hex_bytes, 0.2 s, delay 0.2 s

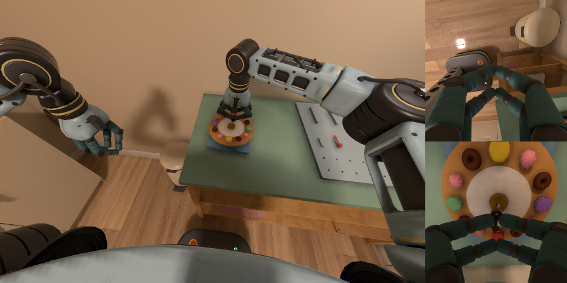R 82 378 405, 3 100 8, -98 1 20, 5, tips 19 -10 109, 19 11 109, -19 6 107, -19 -5 107. L -285 327 227, 1 100 0, 28 -1 96, 0, tips 18 5 130, 19 -8 130, -19 -8 130, -19 6 130. Base. Camera 453, 0 80 60, 100 0 0

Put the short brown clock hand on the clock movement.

800800800800800800FFF8007F380D80081A80D80081A80D8007E680D800800800800800800FFF800800800800800800800800800800800800800800800
